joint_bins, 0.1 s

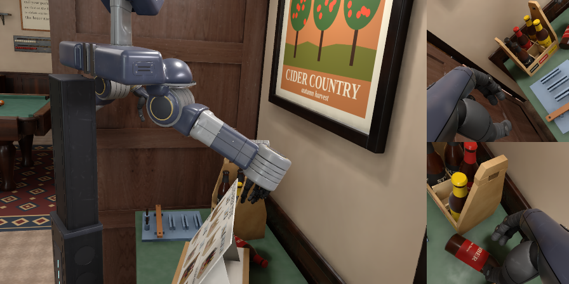R joints 58 66 -105 99 59 -53 44, 451 -145 236, -28 21 -93, 95 19 -25, 38, tips 15 20 124, 24 73 125, 7 73 125, -10 40 66, -21 39 60. L joints 106 56 -56 121 91 -100 -24, 303 362 443, 0 -1 -100, -87 50 0, 31, tips 15 -24 125, 24 -70 125, 7 -70 125, -10 -40 66, -22 -39 59. Torso joints 795. Base. Camera -406 -1053 788, 58 77 -27, 81 -59 6

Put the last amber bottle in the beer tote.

133 123 129 109 148 130 107 101 128 128 128 128 128 128 128 128 128 128 128 128 128 128 128 128 128 128 128 128 128 128 82 128 128 128 128 128 128 128 128 128 128 128 128 128 128 128 128 128 128 128
